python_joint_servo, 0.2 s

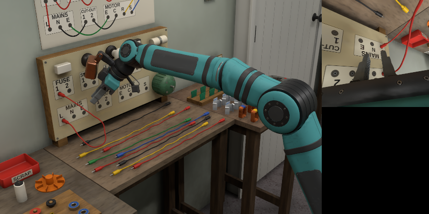R joints 21 25 66 29 56 -56, 1000 -254 182, 66 19 -73, -39 91 -12, 25. Base. Camera 294 852 723, 34 -84 -41, -93 -37 -3
arm.servo_j([0.358, 0.437, 1.143, 0.514, 0.972, -0.971])
arm.gripper.move(0.025)
base.move(0.000, 0.000, 0.000)

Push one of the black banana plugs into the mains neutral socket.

arm.servo_j([0.417, 0.498, 1.183, 0.773, 1.084, -1.288])
